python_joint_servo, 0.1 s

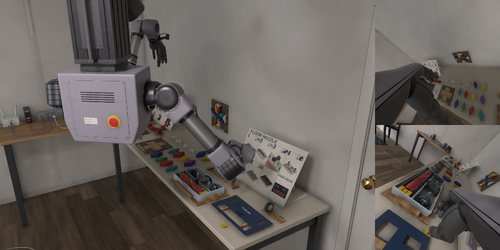R joints -11 42 95 68 -54 -47, 395 -433 108, 0 0 -100, 76 64 0, 29, tips 15 25 124, 22 68 125, 5 69 125, -11 40 66, -27 37 59. L joints 81 -21 66 164 111 -171, 643 -31 668, 0 0 -100, -100 0 0, 96, tips 15 12 123, 26 -105 124, 5 -106 125, -16 -106 122, -40 -102 103. Torso joints 785. Base. Camera -1100 -516 967, 92 18 -35, 19 -98 -2
right.servo_j([-0.197, 0.737, 1.666, 1.182, -0.946, -0.812])
right.gripper.move(0.029)
right.move_thumb(0.015, 0.025, 0.124)
right.move_index(0.022, 0.068, 0.125)
right.move_middle(0.005, 0.069, 0.125)
right.move_ring(-0.011, 0.040, 0.066)
right.move_little(-0.027, 0.037, 0.059)
left.servo_j([1.407, -0.365, 1.157, 2.861, 1.938, -2.987])
left.gripper.move(0.096)
left.move_thumb(0.015, 0.012, 0.123)
left.move_index(0.026, -0.105, 0.124)
left.move_middle(0.005, -0.106, 0.125)
left.move_ring(-0.016, -0.106, 0.122)
left.move_little(-0.040, -0.102, 0.103)
torso.move(0.785)
base.move(0.000, 0.000, 0.000)

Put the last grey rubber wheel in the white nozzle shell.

right.servo_j([-0.251, 0.876, 1.599, 1.386, -0.872, -0.921])
right.move_index(0.022, 0.069, 0.125)
right.move_ring(-0.012, 0.040, 0.065)
